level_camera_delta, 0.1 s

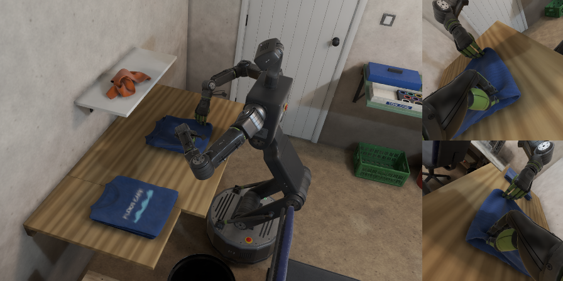R 49 1271 1645, 0 100 -3, -27 -3 -96, 0, tips 15 38 125, 22 53 126, 4 51 127, -12 48 122, -28 49 109. L -17 1271 1427, 1 100 4, -27 4 -96, 0, tips 16 -39 125, 22 -53 127, 4 -53 127, -13 -48 122, -28 -49 109. Base. Camera 1327, 5 65 76, 100 -7 0

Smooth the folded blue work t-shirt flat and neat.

R503500500500500500500t507548471i496471484m501483490r500499499l500501500 L503500500t506454471i496530484m501516491r500500500l500500500 B500500500
